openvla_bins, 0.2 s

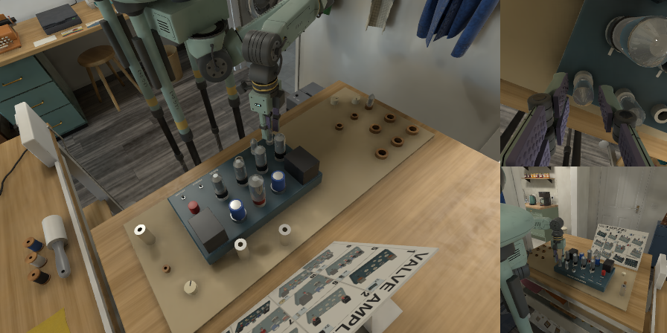R 55 -109 772, 12 62 77, -49 71 -50, 30. Base. Camera 655, -12 -62 -77

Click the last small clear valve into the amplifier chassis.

130 111 110 128 128 128 64 128 128 128
